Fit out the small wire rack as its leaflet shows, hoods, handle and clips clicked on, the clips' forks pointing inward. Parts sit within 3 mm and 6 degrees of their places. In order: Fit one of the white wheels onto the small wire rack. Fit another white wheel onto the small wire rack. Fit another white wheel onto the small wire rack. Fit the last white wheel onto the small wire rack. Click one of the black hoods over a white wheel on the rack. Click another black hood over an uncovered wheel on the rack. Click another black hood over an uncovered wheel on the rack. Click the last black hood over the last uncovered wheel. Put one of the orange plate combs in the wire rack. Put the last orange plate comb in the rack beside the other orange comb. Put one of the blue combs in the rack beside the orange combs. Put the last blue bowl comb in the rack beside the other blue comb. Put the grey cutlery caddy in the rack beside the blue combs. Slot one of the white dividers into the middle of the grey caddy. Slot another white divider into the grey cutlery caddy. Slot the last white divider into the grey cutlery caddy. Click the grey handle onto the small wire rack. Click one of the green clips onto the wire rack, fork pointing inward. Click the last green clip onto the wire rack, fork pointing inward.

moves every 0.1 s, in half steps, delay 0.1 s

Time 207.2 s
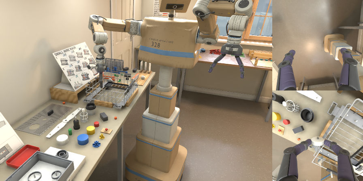C526 R447638552501600490485510598032t500476646i500524646e433546606 L616584480500600500411500545126t500575646i500426647e590511527

R472518486503472500500
R467522483503464500500
R464522484501462501500
R463520488500462503500
R460522494502462504500
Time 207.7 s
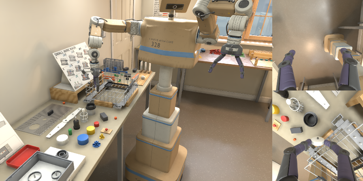C526 R439644548504600494458507590032t500476646i500524646e435548602 L616584480500600500411500546126t500575646i500426647e590511527

R459522498503464503500
R459522504501464501500
R461522513500462503500
R463522520502462504500
R466522526502462504500
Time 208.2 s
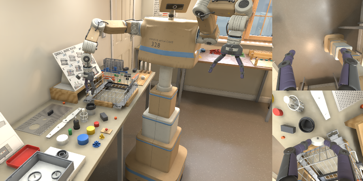C526 R428651549504600497430504571032t500476646i500524646e438551597 L616584480500600500411500546126t500575646i500426647e590511527

R470524530502462504500
R474524535500462503500
R478526537500462503500
R482528538502464504500
R486532536502468504500
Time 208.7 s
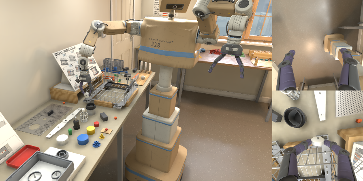C526 R420658557501600500410501543032t500476646i500524646e436554599 L616584480500600500411500546126t500575646i500426647e590511527

R492528527500476503500
R497522516499486501500
R499512507
R502504504
R503500503
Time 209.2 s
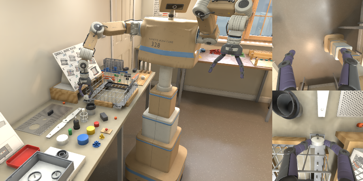C526 R418665561500600500404500529032t500476646i500524646e435557601 L616584480500600500411500546126t500575646i500426647e590511527

hold
hold
hold
R503496503501502501500
R504496501503504500500
R506498500503504500500
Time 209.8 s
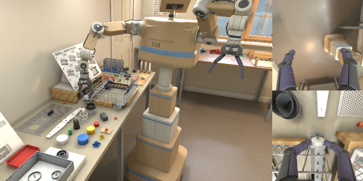C526 R418665561500600501405499530032t500476646i500524646e435558601 L616584480500600500411500546126t500575646i500426647e590511527

R504500501
R504502501
R501506501
R501508501
R503508503
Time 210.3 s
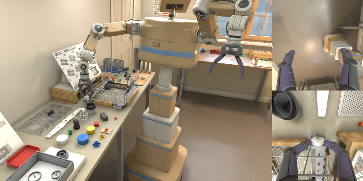C526 R418666561500600502405499532032t500476646i500524646e436559599 L616584480500600500411500546126t500575646i500426647e590511527

R503508503
R503508503
R501506501
R501506501
R503508503
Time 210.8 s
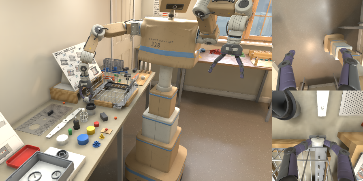C526 R418669561500600502405499532032t500476646i500524646e437561598 L616584480500600500411500546126t500575646i500426647e590511527

R503508503
R501506501
R503496503
hold
hold
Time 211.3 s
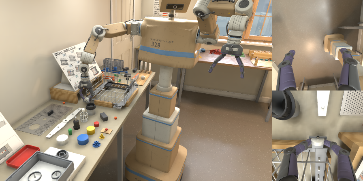C526 R418670561500600502405499532032t500475646i500524646e437562598 L616584480500600500411500546126t500575646i500426647e590511527

hold
hold
Rt500507498i500491498
Rt500501500i500498500
Rt500498500i500502500
Rt500496500i500504500
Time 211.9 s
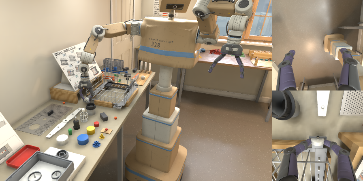C526 R418670561500600502405499532034t500474646i500525646e437562598 L616584480500600500411500546126t500575646i500426647e590511527

hold
hold
hold
hold
R501492501t500499500
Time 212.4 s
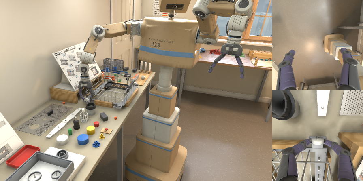C526 R418670561500600502405499532040t500471646i500528646e437562598 L616584480500600500411500546126t500575646i500426647e590511527

R501478501
R503454503
R503426503i500501501
R503406503
R503394503
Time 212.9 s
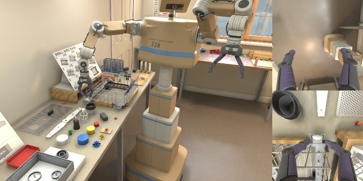C526 R418660561500600501405499531042t500470646i500529646e435556601 L616584480500600500411500546126t500575646i500426647e590511527

R503404503
R503428503
R503456503
R501478501
hold
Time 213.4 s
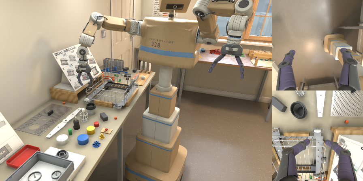C526 R418642561500600501405499532043t500470646i500529647e434542606 L616584480500600500411500546126t500575646i500426647e590511527

hold
B498500498
B491500491
B480500480
B468500469
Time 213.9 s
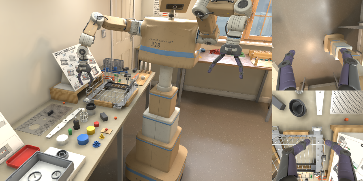C526 R418642565500600502406499533043t500470646i500529647e435542608 L614585481500600501412500547126t500575646i500426647e590511528

B457500458
B448501448
B440502440
B435503435
B431503432
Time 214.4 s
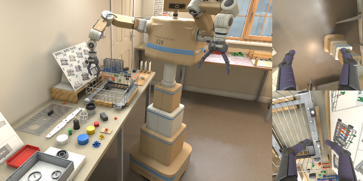C526 R425642614500600502413500549043t500470646i500529647e447542649 L604584497501600500421500562126t500575646i500426647e588511545

B431502432
B432502433
B439502439
B445502446
B453501454
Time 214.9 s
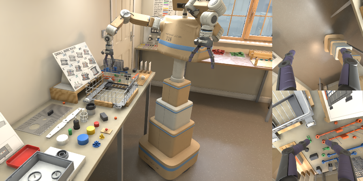C526 R449642675501600501427500568043t500470646i500529647e478542703 L595584520501600500438500578126t500575646i500426647e590511570

B464500463
B475500475
B486500487
hold
hold
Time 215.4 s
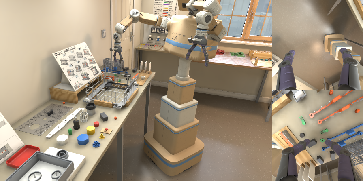C526 R462642698501600501434500575043t500470646i500529647e498543727 L593584529501600500446500584126t500575646i500426647e594511582

hold
hold
hold
hold
hold
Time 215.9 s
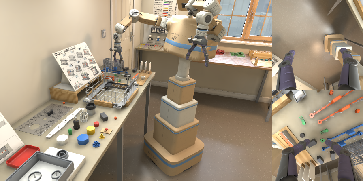C526 R462642698501600501434499575043t500470646i500529647e498542728 L593584529500600500446500584126t500575646i500426647e594511582

hold
R507498498
R518500498501496501500 L504498501
R538506494503492503500
R564514488503484505500
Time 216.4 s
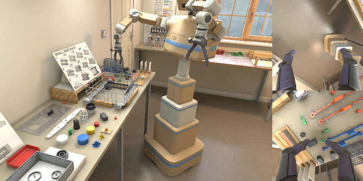C526 R464642697500600502432498574043t500470646i500529647e498542728 L592584529501600500446500584126t500575646i500426647e594511582

R588520482505478507500
R604524480505476507500
R608526479505474507500
R609526477505474507500
R609526477506474508500
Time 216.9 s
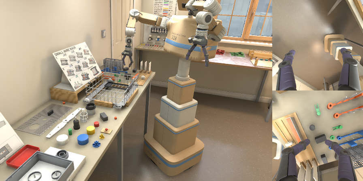C526 R487649692493600506419491558043t500470646i500529647e498542729 L593584529501600500446500584126t500575646i500426647e594511582

R611528478505474507500
R608528479505474507500
R605530479503474508500
R598532480503476508500
R581532484502480507500
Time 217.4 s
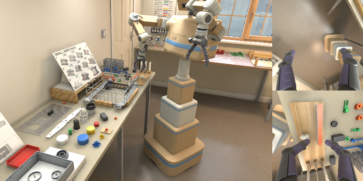C526 R514657686483598507409482537043t500470646i500529647e498548710 L593584528501600500446500584126t500575646i500426647e594511582

R560530490502486504500
R532522497
R514516499500496500500
R504508501
hold
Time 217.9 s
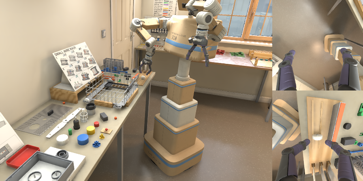C526 R524664684480598507406479529043t500470646i500529647e503558694 L593584528501600500446500584126t500575646i500426647e594511582

hold
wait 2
R502500504
R502506507499502501500
R500512508
R499520507
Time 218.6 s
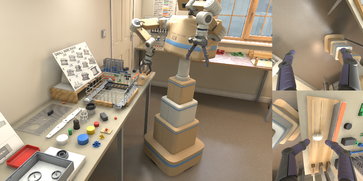C526 R524664684480598506407479529043t500470646i500529647e503559694 L593584528501600500446500584126t500575646i500426647e594511582

R496526504
R496528504
R496526504
R497518503
R499510501
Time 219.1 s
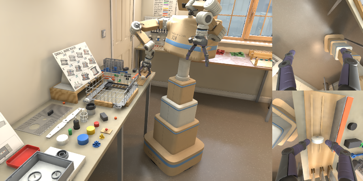C526 R523671685480598507407479529043t500470646i500529647e502565696 L593584528501600500446500584126t500575646i500426647e594511582

R501504501
hold
hold
Rt500503500i500497500
Rt500505500i500494500
Rt500505500
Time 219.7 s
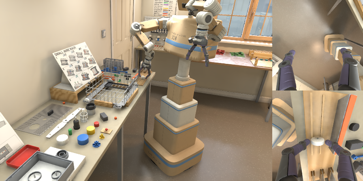C526 R523673685480598506407479529042t500470646i500529647e502566697 L593584528501600500446500584126t500575646i500426647e594511582

Rt500505500i500494500
Rt500502499i500497499
Rt500506498i500491497
Rt500510497i500485495
Rt500511496i500483494
Rt500512497i500483495
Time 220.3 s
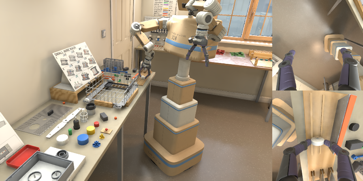C526 R523673685480598506407479529033t500475646i500524646e502566697 L593584528501600500446500584126t500575646i500426647e594511582

hold
hold
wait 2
R499488501499500499500
R497476500499502499500
R493452496500508497500
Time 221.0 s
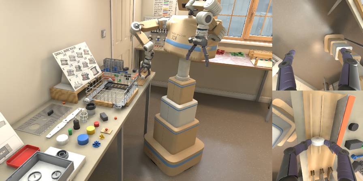C526 R522672685480598506407480530032t500475646i500524646e502566697 L593584528501600500446500584126t500575646i500426647e594511582

R487428494498514496500
R481408491498520493500
R477398490497522492500
R475398489497524492500
R477406490497522492500
